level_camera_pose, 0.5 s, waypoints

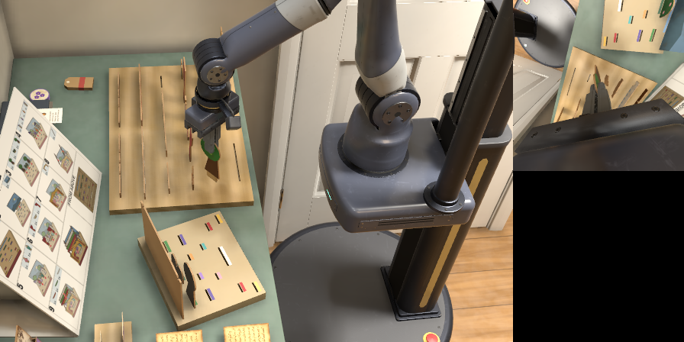R -28 1107 1071, 0 100 0, -68 0 -73, 2. Base. Camera 1283, 4 74 67, 100 -6 0
R493777518500600500432500427002 B500500500

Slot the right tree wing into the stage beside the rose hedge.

R490775508500600500494500400000
